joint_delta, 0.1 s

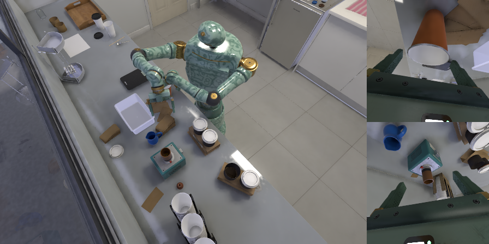R joints 118 36 -87 93 119 -87 -125, 577 -109 316, 47 33 -82, -52 85 4, 110. L joints 87 -20 -81 84 -113 80 139, 258 -281 140, -28 -50 -82, 87 -49 0, 110. Torso joints 328. Base. Camera 1030 265 1199, -43 -24 -87, -41 91 -5

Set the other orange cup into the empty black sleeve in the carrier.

L492496493496496493501500 B500500500
